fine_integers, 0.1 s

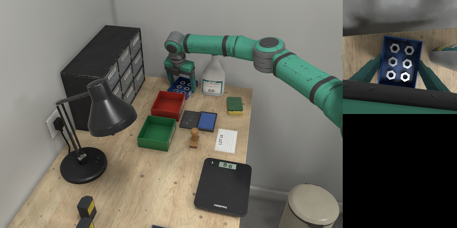R 593 612 19, 25 -6 -97, -23 -97 0, 99. Camera -651 332 899, 75 21 -63, 24 -97 -3
59275,61250,1910,30638,-3506,4021,9893

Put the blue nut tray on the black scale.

59255,61259,2353,30645,-3508,4027,8627
